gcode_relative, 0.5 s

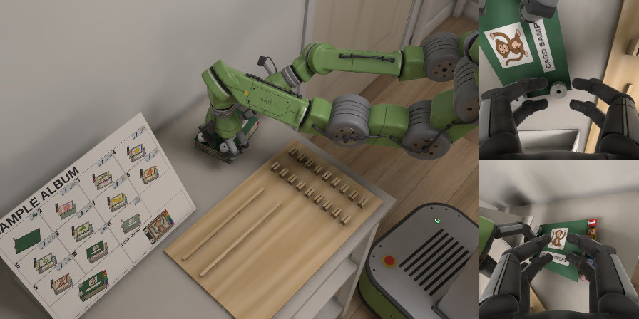R 577 423 71, 33 78 -54, 50 -63 -60, 22, tips 18 -19 147, 18 19 146, -18 19 147, -18 -19 146. L 516 529 49, 0 1 -100, -100 -10 0, 33, tips 19 25 131, 18 -24 131, -18 -24 131, -18 25 131. Base. Camera -231 1064 1236, 47 -37 -80, -63 -78 -1

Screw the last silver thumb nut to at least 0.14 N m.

T1 G91 G1 X0.0 Y0.0 Z0.0 A0.0 B0.0 C0.0 S21.8
T2 G91 G1 X0.0 Y0.0 Z0.0 A-0.2 B-0.5 C55.9 S32.8
